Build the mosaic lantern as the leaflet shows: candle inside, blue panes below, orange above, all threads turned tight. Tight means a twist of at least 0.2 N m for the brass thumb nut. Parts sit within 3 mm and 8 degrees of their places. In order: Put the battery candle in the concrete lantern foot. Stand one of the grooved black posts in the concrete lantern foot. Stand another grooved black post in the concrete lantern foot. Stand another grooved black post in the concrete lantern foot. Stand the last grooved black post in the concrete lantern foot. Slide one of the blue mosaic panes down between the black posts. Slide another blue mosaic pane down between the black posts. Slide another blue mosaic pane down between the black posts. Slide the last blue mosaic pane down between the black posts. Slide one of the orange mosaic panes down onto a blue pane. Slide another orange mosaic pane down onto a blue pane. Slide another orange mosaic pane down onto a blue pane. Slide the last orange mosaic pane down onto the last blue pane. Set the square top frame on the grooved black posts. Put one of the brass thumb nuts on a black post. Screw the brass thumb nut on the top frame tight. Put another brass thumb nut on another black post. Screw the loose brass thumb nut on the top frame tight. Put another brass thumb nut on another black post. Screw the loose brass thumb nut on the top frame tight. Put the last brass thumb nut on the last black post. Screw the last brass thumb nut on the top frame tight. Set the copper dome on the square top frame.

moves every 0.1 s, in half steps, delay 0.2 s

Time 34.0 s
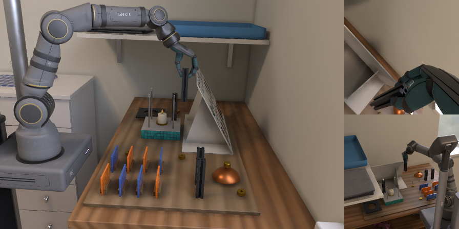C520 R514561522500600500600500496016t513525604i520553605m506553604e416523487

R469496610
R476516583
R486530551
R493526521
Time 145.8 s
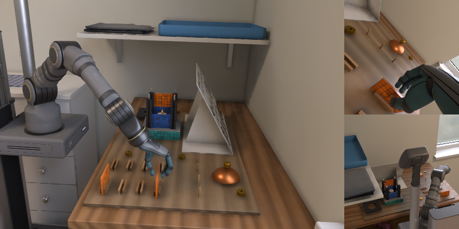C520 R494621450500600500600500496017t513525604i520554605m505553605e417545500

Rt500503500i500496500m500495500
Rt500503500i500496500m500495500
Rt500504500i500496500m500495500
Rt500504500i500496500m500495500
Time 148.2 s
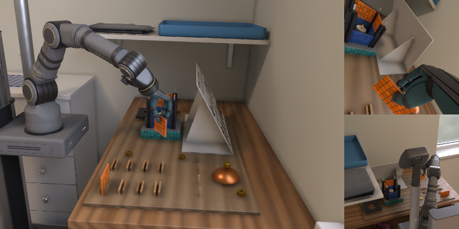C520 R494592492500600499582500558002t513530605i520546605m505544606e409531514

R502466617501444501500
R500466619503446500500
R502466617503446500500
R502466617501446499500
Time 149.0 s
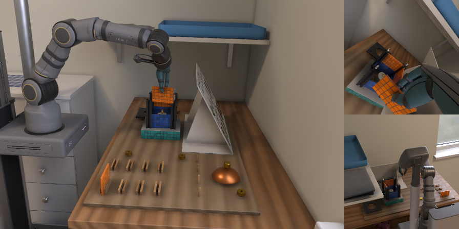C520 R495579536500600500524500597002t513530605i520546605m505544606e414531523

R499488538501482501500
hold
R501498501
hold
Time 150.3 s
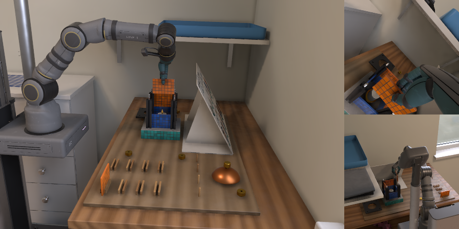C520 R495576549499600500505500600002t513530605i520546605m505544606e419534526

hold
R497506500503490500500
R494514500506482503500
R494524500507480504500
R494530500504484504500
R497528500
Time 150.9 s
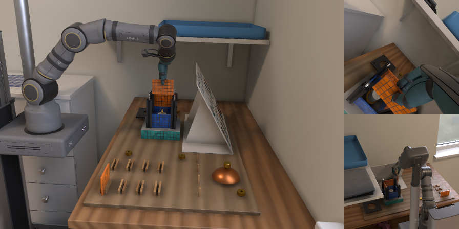C520 R494577549499600502500498600002t513530605i520546605m505544606e420535526

R497522500501496501500
R500516500
R500512500
R500508500
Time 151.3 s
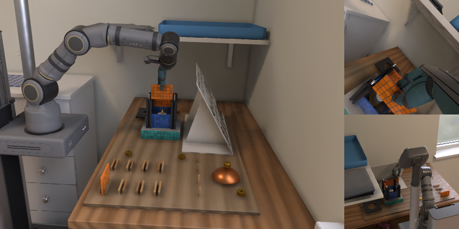C520 R493582549497600504492496600002t513530605i520546605m505544606e422536525

hold
hold
hold
R500522497
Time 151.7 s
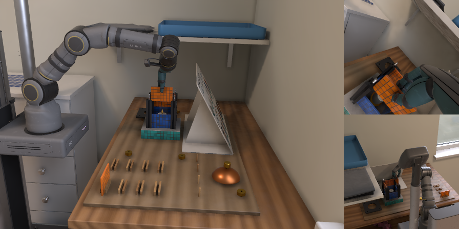C520 R493584549496600504492496600002t513530605i520546605m505544606e422537525

R500546497
R500562497
R500558500
R500546500
R500530500
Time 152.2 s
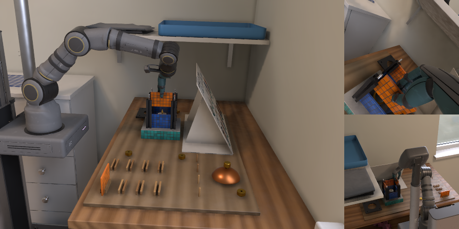C520 R493591549496600504492496600002t513530605i520546605m505544606e422537524

R500514497
hold
hold
R500500500
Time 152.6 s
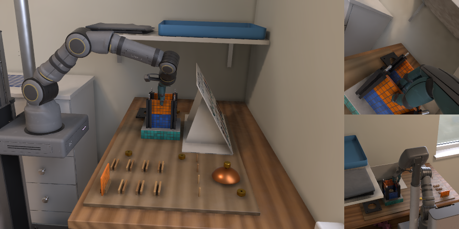C520 R493598549496600504492496600002t513530605i520546605m505544606e423538524

hold
Rt500503499
Rt500501500i500499500m500499500
Rt500499500i500501500m500501500
Rt500499500i500502500m500502500
R501498499t500498500i500503500m500502500
Rt500497500i500503500m500503500
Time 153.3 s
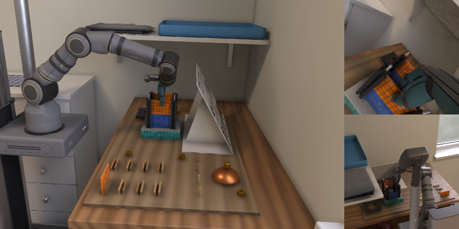C520 R493598549496600504492496600003t513529605i520546606m505544606e423538524

Rt500494500i500506500m500507500
Rt500497500m500508500
hold
hold
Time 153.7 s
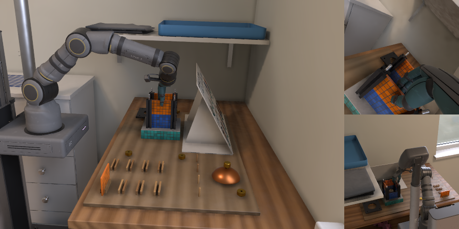C520 R493598549496600504492496600010t513526605i520550605m505548606e423538524

hold
hold
R499476499m500500499
R497450497
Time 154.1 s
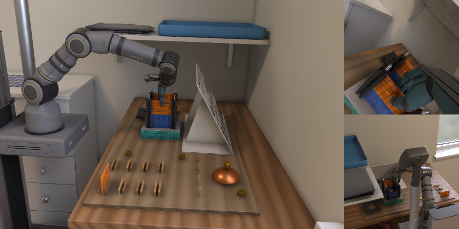C520 R493598549496600504492496600017t513525605i520553605m505554606e423538524

R496420490500504500500
R491408477500510500500t500498500i500502500m500502500
R479418448500526500500t500497500i500503500m500503500
R466446418500540500500
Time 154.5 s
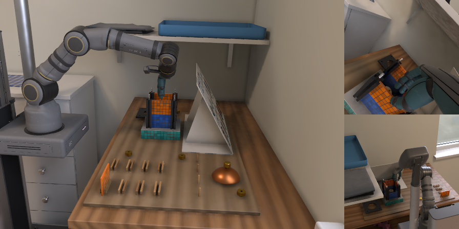C520 R493588548497600504494496600017t513525605i520553605m505554605e422537524

R459484397500552500500
R457514390499554499500
R457534390499554499500
R457542390497554500500
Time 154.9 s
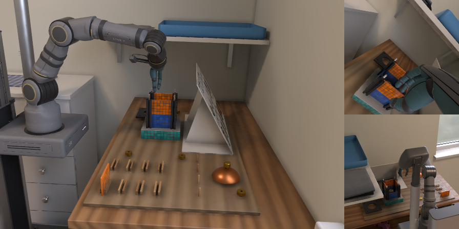C520 R487580533498600505520496598022t513522605i520556605m505557605e412529522

R457546393499554501500
R457548393499554501500
R459548394497552500500
R459548394497552500500
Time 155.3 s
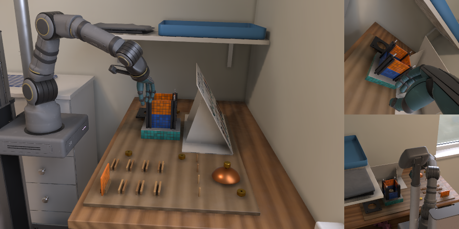C520 R479588512500600504553496585022t513522605i520556605m505557605e401525521

R459548394497552500500
R457548393497554500500
R459550391497554503500
R459548394499554501500
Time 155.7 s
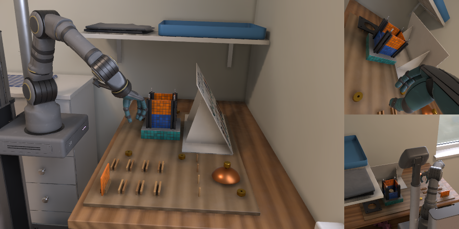C520 R471597492501600503578497562022t513522605i520556605m505557605e397523520

R459548394499552501500
R459548394497552500500
R460548395497552503500
R460548398497552503500
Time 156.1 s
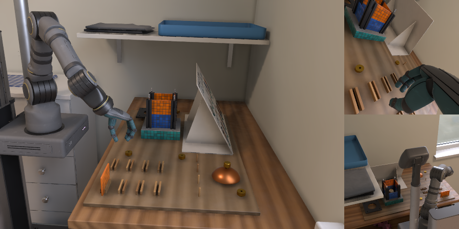C520 R463606472501600502595498532022t513522605i520556605m505557605e396524516

R467540414499544501500
R477530435497532500500
R487516465497518500500
R494506486
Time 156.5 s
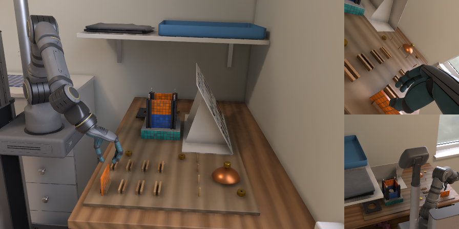C520 R456614454501600501600499501022t513522605i520556605m505557605e397527510

R500500497500502500500
hold
hold
hold
hold
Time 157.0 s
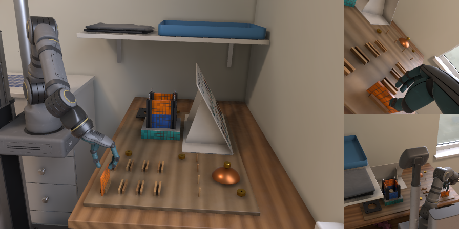C520 R455616451501600500600499496022t513522605i520556605m505557605e397528508

hold
R501498501
hold
R501500501
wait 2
R500516500
R500534500t500505500i500496500m500498500
R500542500t500507500i500494500m500495500
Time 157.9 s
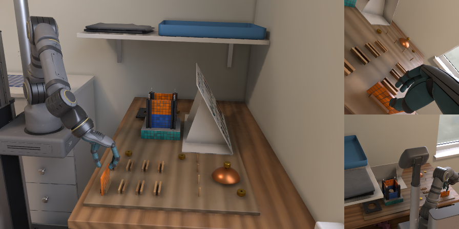C520 R456616451501600500600499496022t513522605i520556605m505557605e397528508

R500536500
R503522500t500506500i500494500m500495500
Rt500506500i500494500m500495500
Rt500505500i500494500m500495500
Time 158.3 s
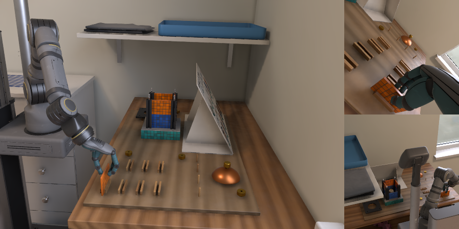C520 R455622451501600500600499496013t513527605i520551606m505553605e399530505

R500498500t500506499i499493499m500495500
Rt500501499i499498499m500495500
Rm500495500
Rt500505498i499497499m500499499
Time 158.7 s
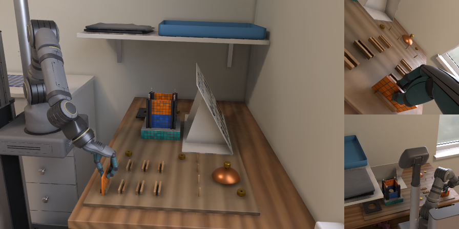C520 R456623451501600500600499496003t513532605i521546606m505548605e399530505

Rt501508498i500496499
hold
Rm500499499
Ri499496499
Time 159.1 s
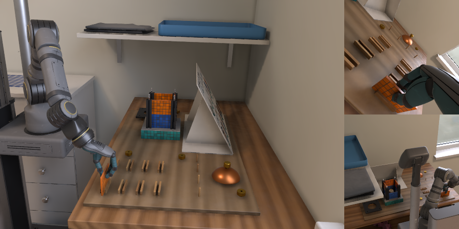C520 R456623451501600500600499496002t513531605i520545606m505546605e399530505

R500496500
R501476501
R503452508
R510430535
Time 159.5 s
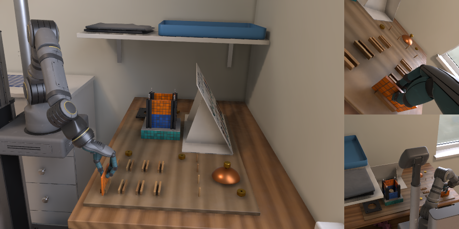C520 R455623451501600500600499496002t513532605i521545606m506547605e399530505

R516422566
R523424590
R526432602
R527438609
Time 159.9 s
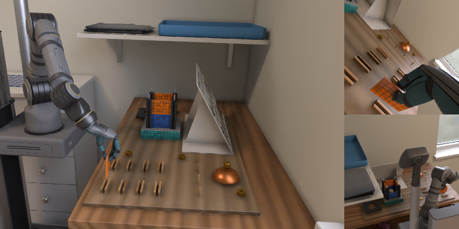C520 R457610459501600500600499496002t513532605i521545606m506547605e396525513

R527444612
R527446612
R528448610
R527450612
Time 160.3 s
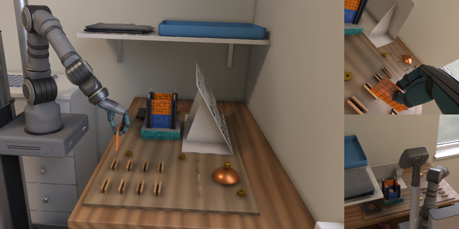C520 R462599480501600500600499496002t513532605i521545606m506547605e387520527

R528452613
R528454613
R530454615
R528456613
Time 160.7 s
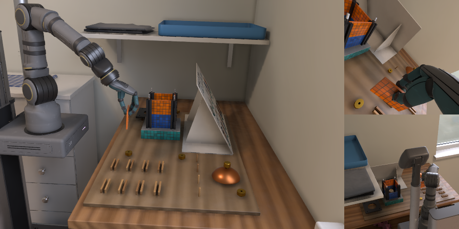C520 R467590501501600500600499496002t513532605i521545606m506547605e378519537

R530456615
R530458615
R530460617
R528464616
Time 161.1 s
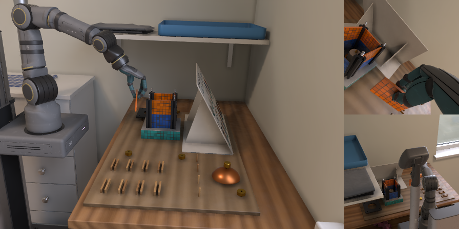C520 R472581523501600499600499496002t513532605i521545606m506547605e372520542

R530466617
R530472617
R530482615
R524500592
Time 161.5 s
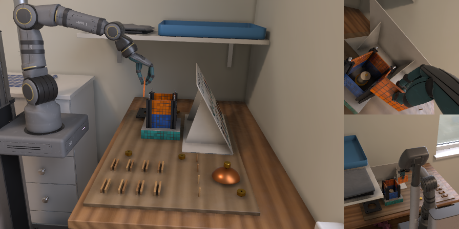C520 R477575545501600499600499496002t513532605i521545606m506547605e373520545

R517516562
R509518531
hold
hold
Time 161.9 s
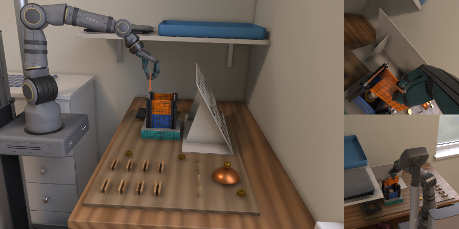C520 R481575561501600500600499496002t513532605i521545606m506547605e378519543

hold
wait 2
R501500496
hold
R501500496
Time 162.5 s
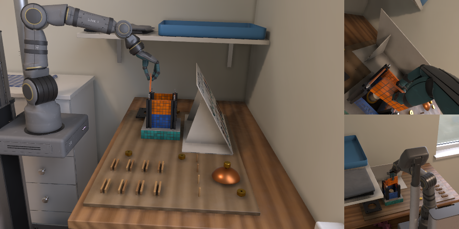C520 R481576562501600500600499496002t513532605i521545606m506547605e379519543

hold
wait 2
R501506499501508496500
R499514499503516492500
R499524499504520490500
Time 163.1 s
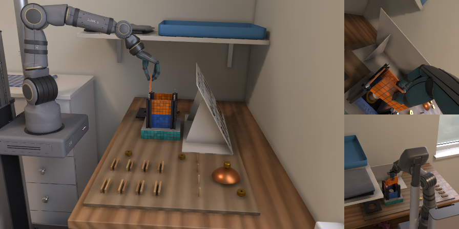C520 R481576561501600500600499496002t513532605i521545606m506547605e379519543

R499530499504518493500
R501528499
R500524500501504499500
R500518500
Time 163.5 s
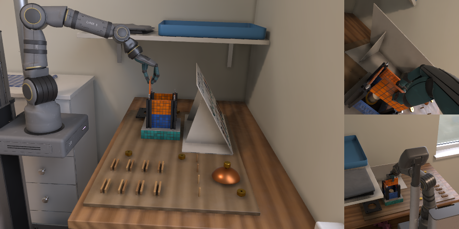C520 R481580561506600502599494485002t513532605i521545606m506547605e377520545

R500514497
R501508499e501502507
hold
hold
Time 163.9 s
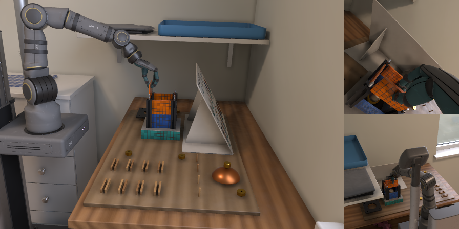C520 R481584562507600502598494483002t513532605i521545606m506547605e378520545

hold
Rt502506499m500497499
R500502497
R500522497
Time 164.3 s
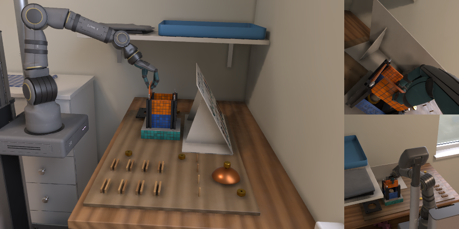C520 R481585562507600502598494483002t513532605i521545606m506547605e378520546

R501546499499502499500
R501560499
R501560499
R501546499
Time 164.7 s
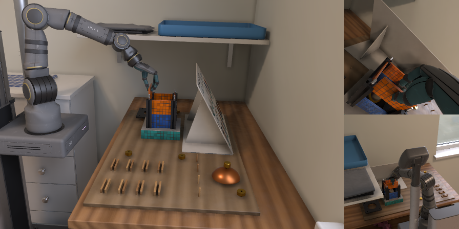C520 R481588562507600502598493483002t513532605i521545606m506547605e379520545

R501530499
R500514500
hold
hold
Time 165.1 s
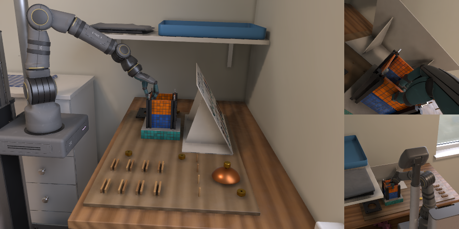C520 R481598562507600502598493482002t513532605i521545606m506547605e383520543

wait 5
Rt501503499i499498499m500498499
Rt500501500i500499500m500499500
Rt500499500i500501500m500501500
Rt500498500i500502500m500502500
Rt500498500i500503500m500503500
Rt500497500i500503500m500503500
Rt500493500i500508500m500507500
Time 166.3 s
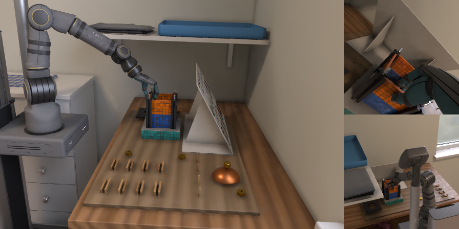C520 R481598562507600502598493482005t513530605i521547606m506549606e384520542

Rt500495499i499506499m500504499
Rt500497499
Rm499500500
hold
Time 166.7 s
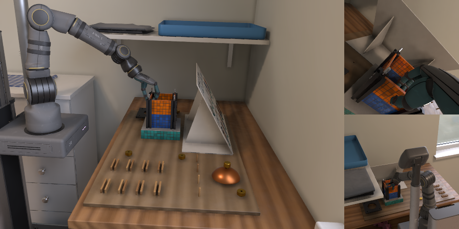C520 R481598562507600502598493482016t513525605i520553605m506554605e384520542

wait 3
R501478499
R500452500500498500500
R499422510500490500500
R500408523500480500500t500497500i500503500m500503500
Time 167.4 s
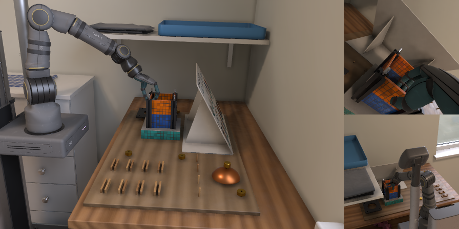C520 R481598562507600502598493482017t513525604i520554605m505554605e383520543

R500422551500458500500t500491500i500508500m500508500
R500448576500436500500t500487500i500513500m500513500
R500480593499420501500t500489500
R502504598499416501500
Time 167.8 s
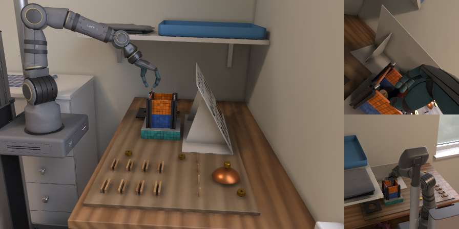C520 R481583566507600502600493495023t513522605i520557605m505557605e377520545

R503524599497414500500
R502534600499414499500
R502544600499414499500
R502552600500416500500
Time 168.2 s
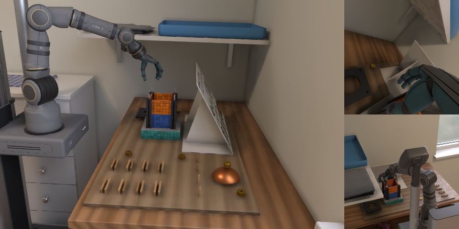C520 R481581584505600504589494545043t513512605i520567605m505567605e386520539

R502562598500418500500
R500572593500420500500
R500586582501428499500
R499596572501438499500
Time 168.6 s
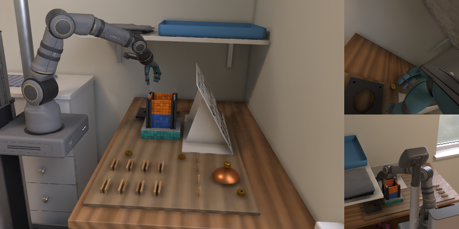C520 R481591603502600505552495585044t513511605i520567605m505567605e406525534

R500604554500454497500
R500606540500466497500
R499592521500480500500
R499570510500490500500
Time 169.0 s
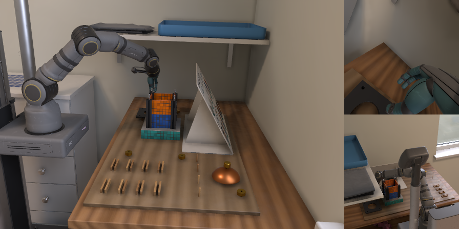C520 R480608618501600505513495599044t513511605i520567605m505567605e426540536

R499540501
hold
hold
hold
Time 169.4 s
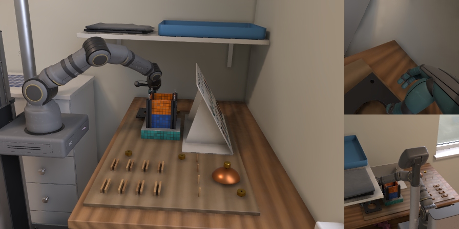C520 R480623621500600505504495600044t513511605i520567605m505567605e433548538

hold
R501498499
R500508497503500500500
R500524497506500500500
R499534496508500500500t500506500i500495500m500495500
R500536497
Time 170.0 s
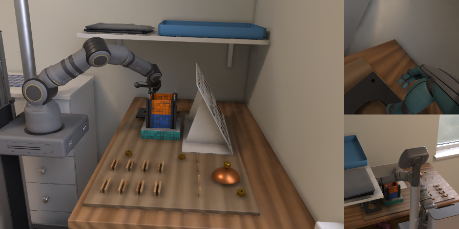C520 R480623621501600505504495600044t513511605i520567605m505567605e433549538

R499526499i500495500m500495500
R499514499t500505500i500495500m500495500
Rt500504500i500495500m500495500
Rt500504500i500495500m500495500
